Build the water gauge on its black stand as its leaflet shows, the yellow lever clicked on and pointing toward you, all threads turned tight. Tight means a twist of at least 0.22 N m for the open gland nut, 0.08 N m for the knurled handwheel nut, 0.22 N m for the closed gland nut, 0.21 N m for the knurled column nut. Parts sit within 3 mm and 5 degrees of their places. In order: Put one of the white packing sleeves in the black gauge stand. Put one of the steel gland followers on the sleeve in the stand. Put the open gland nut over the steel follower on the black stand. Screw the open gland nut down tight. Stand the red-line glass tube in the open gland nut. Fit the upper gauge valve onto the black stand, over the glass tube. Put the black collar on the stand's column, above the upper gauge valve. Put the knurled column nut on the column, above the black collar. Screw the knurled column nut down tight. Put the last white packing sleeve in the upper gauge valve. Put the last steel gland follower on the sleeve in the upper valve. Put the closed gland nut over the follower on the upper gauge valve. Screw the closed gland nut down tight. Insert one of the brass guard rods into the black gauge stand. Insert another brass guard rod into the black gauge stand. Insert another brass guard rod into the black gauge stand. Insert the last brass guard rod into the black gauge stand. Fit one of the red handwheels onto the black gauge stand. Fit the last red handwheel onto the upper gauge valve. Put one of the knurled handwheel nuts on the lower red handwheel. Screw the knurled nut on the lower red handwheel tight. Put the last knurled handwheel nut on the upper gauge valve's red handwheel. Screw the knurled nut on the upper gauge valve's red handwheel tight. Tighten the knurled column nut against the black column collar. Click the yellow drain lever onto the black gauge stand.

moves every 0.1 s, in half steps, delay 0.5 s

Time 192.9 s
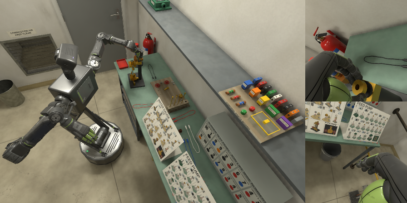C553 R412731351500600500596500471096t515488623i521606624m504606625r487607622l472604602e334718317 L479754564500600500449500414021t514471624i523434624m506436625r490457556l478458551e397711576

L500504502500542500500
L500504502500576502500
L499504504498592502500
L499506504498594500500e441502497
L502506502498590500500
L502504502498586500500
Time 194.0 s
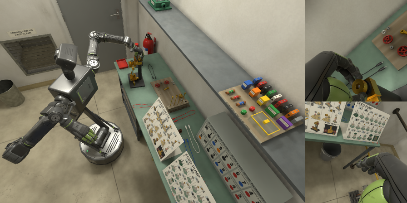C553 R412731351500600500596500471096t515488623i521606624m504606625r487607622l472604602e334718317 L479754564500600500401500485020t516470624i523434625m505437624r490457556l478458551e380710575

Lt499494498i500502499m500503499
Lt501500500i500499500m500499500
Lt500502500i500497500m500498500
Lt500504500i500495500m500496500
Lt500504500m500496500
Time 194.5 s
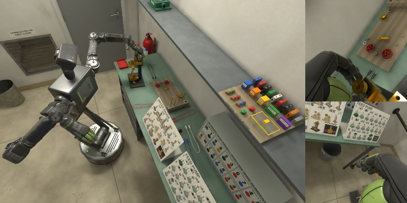C553 R412731351500600500596500471096t515488623i521606624m504606625r487607622l472604602e334718317 L479754564500600500400500506020t516471624i523434625m505437624r490457556l478458551e380711575

Lt500503500i500499500
Lt500503500m500497500r500501502l500501501
Lt499502500i500500501m500497501r500502506l501502505
L498494498t499502500i500499501m501497501r500501504l500501503
L498488498r500503504l501502504
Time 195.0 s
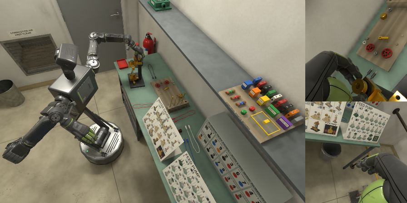C553 R412731351500600499596500471096t515488623i521606624m504606625r487607622l472604602e334718317 L479755565500600500400500506027t516474624i523430624m506434624r490457556l478458551e380711575

L500480500r500502504l501502503
L500472500
L500474498l500500502
L500480498i500499500r500500502
L500488498l500499501
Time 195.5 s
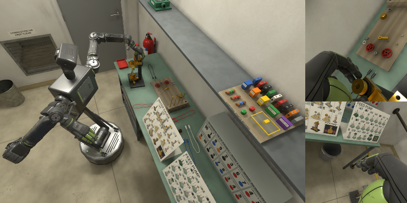C553 R412731351500600499596500471096t515488623i521606624m504606625r487607622l472604602e334718317 L479754564500600500400500506033t516477624i523429625m506429625r490458561l478460555e380711575

Lr500499501l500500501
hold
hold
Li500499500
Lt517492500i501486500m500493502r500500502
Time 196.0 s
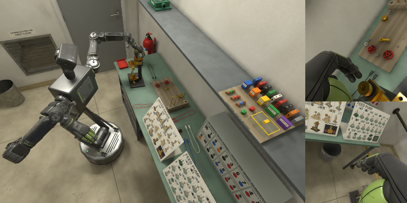C553 R412731351500600499596500471096t515488623i521606624m504606625r487607622l472604602e334718317 L479749565500600500400500506034t515478624i523428625m506429625r490461565l478461558e380711575

Lt542473491i503463495m500471504r499499521l500500508
Lt551452476i503444483m499447497r496469550l496489533
Lt535439460i502447476m498436483r493417544l486452544
Lt503441456i501465477m498451478r493398511l480421521
Lt488461471i500484486r496423482l483427495
Lt494485486l491465486
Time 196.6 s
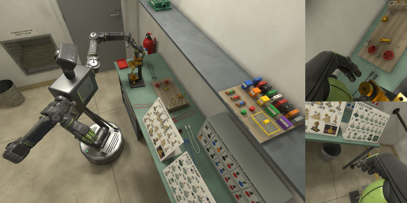C553 R412731351500600499596500471096t515488623i521606624m504606625r487607622l472604602e334718317 L479748565500600500400500506039t533471624i524413626m507420628r490461570l478462561e381711575

Lt496499501i496510510m499508506r500495494l500492494
Lt496515510i490541527m499549518r501527517l502510507
Lt485529514i490575528m500591498r504578515l509542513
Lt474541507i495580515m502588465r507598478l516573491
Lt468544497i499553502m503555450r506573450l516566464
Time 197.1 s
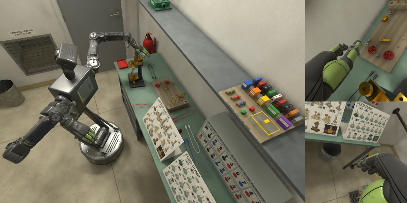C553 R412731351500600499596500471096t515488623i521606624m504606625r487607622l472604602e334718317 L479748565500600500400500506028t560399575i527358599m505353608r483358600l459382591e381711575

Lt477530493i501522497r504530456l516534457
Lt487515494i500505499l507506474
Li500503499m500501496r500500494
L500498500500502500500t498503498i500504499l501500497
L496498501499508496500t497502499i501504499r500499496l500500499
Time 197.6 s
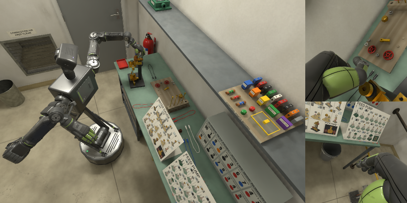C553 R412731351500600499596500471096t515488623i521606624m504606625r487607622l472604602e334718317 L479748565500600500400500506000t536438587i517443627m506453588r489457588l471455587e381711575

L493500503499516494500l500500499
L488498506498524489500
L486498509497528487500
L486500509497530487500
L486502507495532487500
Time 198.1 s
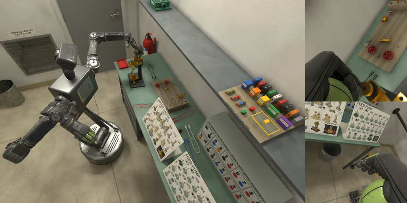C553 R412731351500600499596500471096t515488623i521606624m504606625r487607622l472604602e334718317 L479748565501600500400501509000t523455581i517450625m506456575r490460567l478461560e380711575

L486506507495532487500
L488508509494528488500
L490506508496524491500
L493504503497516493500
L498502500498508498500
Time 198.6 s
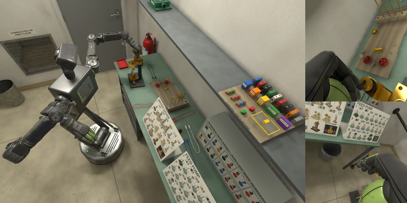C553 R412731351500600499596500471096t515488623i521606624m504606625r487607622l472604602e334718317 L475749567512599495407513534000t521455581i518452625m506457575r490460566l478461560e375717576

hold
hold
L500500498
L499506496
L499512496
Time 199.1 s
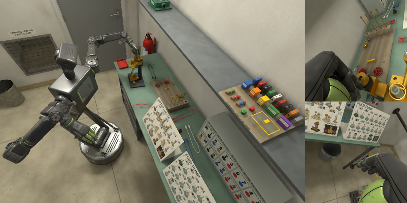C553 R412731351500600499596500471096t515488623i521606624m504606625r487607622l472604602e334718317 L473750569518598489416521550000t521455581i518452625m506457575r490460566l478461560e374723576

L501518494
L503518495
L510510494
L514502493
L524500503
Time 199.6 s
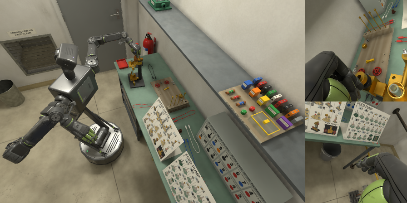C553 R412731351500600499596500471096t515488623i521606624m504606625r487607622l472604602e334718317 L473752568518598489416521550000t521455581i518452625m506457575r490460566l478461560e373723576

L534498512
L541500501
L539500482i498495502
L527500463
L509498451i498493503
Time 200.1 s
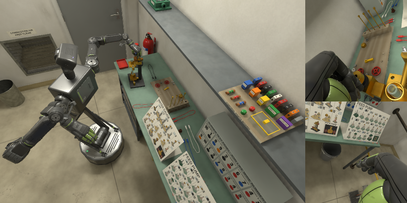C553 R412731351500600499596500471096t515488623i521606624m504606625r487607622l472604602e334718317 L476755568518598489416521550000t521456580i518456623m506457575r490460566l478461560e376723576

L482498451i499495502
L466496470
L460496495i499499500
L466500515i500501500
L481502531i501505499
